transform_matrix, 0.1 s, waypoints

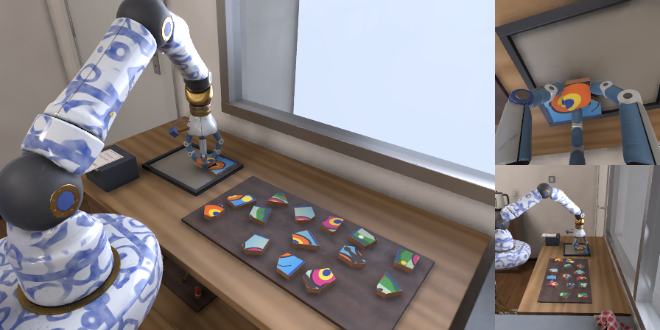R 561 229 40, 0 1 -100, 67 75 1, 47, tips 0 -33 146, 26 15 146, -27 15 146. Base. Camera -54 -512 576, 64 58 -51, 67 -74 -2
matrix: -0.746 0.665 0.004 0.561 0.665 0.746 0.005 0.229 0.000 0.007 -1.000 0.040; gripper: 0.047; thumb: 0.000 -0.033 0.146; index: 0.026 0.015 0.146; middle: -0.027 0.015 0.146
base: 0.000 0.000 0.000

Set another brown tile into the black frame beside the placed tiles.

matrix: -0.737 0.676 0.007 0.562 0.676 0.736 0.007 0.228 0.000 0.010 -1.000 0.034; gripper: 0.032; thumb: 0.000 -0.028 0.145; index: 0.022 0.011 0.145; middle: -0.024 0.012 0.145
